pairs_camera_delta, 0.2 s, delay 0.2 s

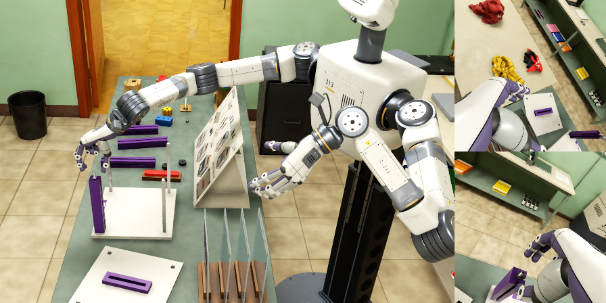R -387 45 1511, -11 92 38, -99 -13 3, 44, tips 15 17 125, 24 76 126, 6 76 126, -10 40 66, -22 39 60. L 79 31 1189, -75 12 65, 32 -79 53, 96, tips 15 12 123, 21 -106 124, 4 -106 125, -13 -107 122, -28 -104 102. Base. Camera 1134, 5 -84 -54

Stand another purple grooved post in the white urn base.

R: position x=+0 y=-5 z=-3 grip=-1 thumb thumb_x=+0 thumb_y=+0 thumb_z=+0 index index_x=+0 index_y=+0 index_z=+0 middle middle_x=+0 middle_y=+0 middle_z=+0 ring ring_x=+0 ring_y=+0 ring_z=+0 little little_x=+0 little_y=+0 little_z=+0 | L: position x=+0 y=-4 z=-3 | base forward=+0 left=+0 turn_left=+0.0
